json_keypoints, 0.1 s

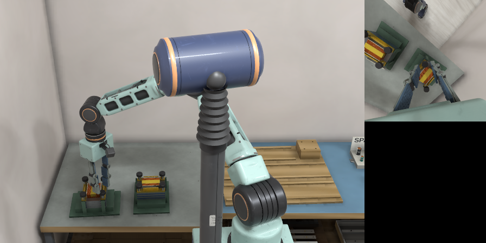R 385 446 121, -1 0 -100, -78 62 1, 34. Base. Camera -963 244 1170, 85 -4 -52, -6 -100 -1
{"arm": {"points": [386.7, 446.2, 241.2, 406.5, 429.5, 120.9, 363.9, 463.3, 121.5]}, "base": [0.0, 0.0, 0.000]}

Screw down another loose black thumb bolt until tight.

{"arm": {"points": [386.7, 446.2, 239.2, 405.3, 430.5, 118.9, 365.0, 462.4, 119.5]}, "base": [0.0, -0.1, 0.000]}
